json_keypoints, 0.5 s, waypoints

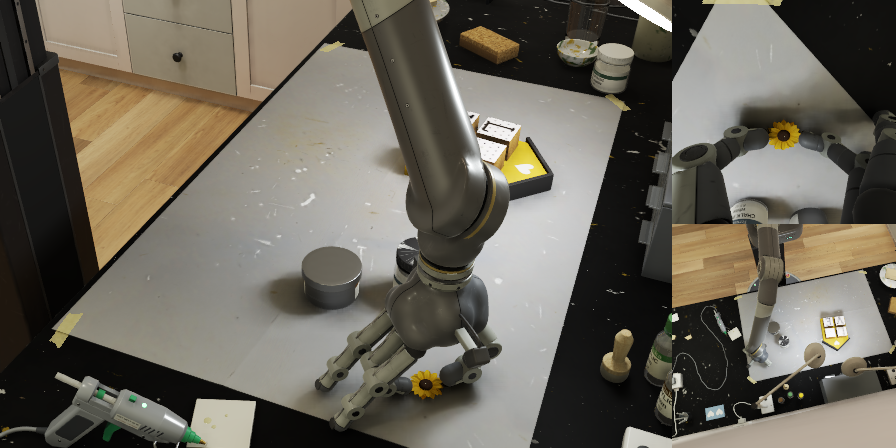R 663 -247 6, -3 -2 -100, -82 -57 4, 36, tips 0 -31 157, 30 117 163, 0 28 159, -30 116 164. Base. Camera 762 -943 782, -23 76 -61, 95 31 2
{"arm": {"points": [666.3, -244.5, 125.9, 685.6, -231.2, 4.9, 640.0, -263.0, 7.0], "thumb": [0.0, -30.6, 157.4], "index": [30.3, 116.5, 163.3], "middle": [0.0, 28.3, 159.4], "ring": [-30.3, 116.4, 163.7]}, "base": [0.0, 0.0, 0.000]}

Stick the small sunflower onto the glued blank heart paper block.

{"arm": {"points": [666.3, -244.9, 129.0, 677.5, -237.2, 8.5, 648.2, -257.8, 9.8], "thumb": [0.0, -25.4, 156.0], "index": [30.3, 104.1, 171.6], "middle": [0.0, 19.7, 156.7], "ring": [-30.3, 103.8, 171.6]}, "base": [-0.2, 0.0, 0.000]}
